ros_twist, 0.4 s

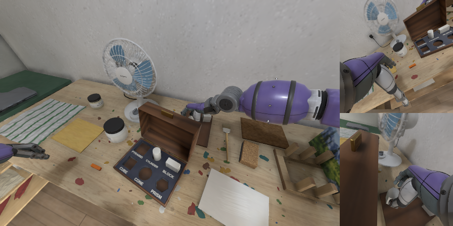R 532 -80 239, -14 26 -95, 87 50 0, 48, tips 15 15 125, 24 78 126, 6 78 126, -10 40 66. L 272 389 325, 0 0 -100, -96 29 0, 96, tips 15 12 123, 21 -106 124, 4 -106 125, -13 -107 122. Base. Head 0 43. Camera 141 0 672, 73 0 -68, 0 -100 0

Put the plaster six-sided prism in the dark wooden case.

right_twist: {linear: {x: 0.000, y: 0.000, z: -0.044}, angular: {x: 0.00, y: 0.00, z: 0.00}}
right_gripper: {position: 0.048}
right_thumb: {thumb_x: 0.000, thumb_y: 0.000, thumb_z: 0.000}
right_index: {index_x: 0.000, index_y: 0.000, index_z: 0.000}
right_middle: {middle_x: 0.000, middle_y: 0.000, middle_z: 0.000}
right_ring: {ring_x: 0.000, ring_y: 0.000, ring_z: 0.000}
left_twist: {linear: {x: 0.000, y: 0.000, z: 0.000}, angular: {x: 0.00, y: 0.00, z: 0.00}}
left_gripper: {position: 0.096}
left_thumb: {thumb_x: 0.000, thumb_y: 0.000, thumb_z: 0.000}
left_index: {index_x: 0.000, index_y: 0.000, index_z: 0.000}
left_middle: {middle_x: 0.000, middle_y: 0.000, middle_z: 0.000}
left_ring: {ring_x: 0.000, ring_y: 0.000, ring_z: 0.000}
cmd_vel: {linear: {x: 0.000, y: 0.000}, angular: {z: 0.000}}
head: {pan: 0.00, tilt: 0.00}
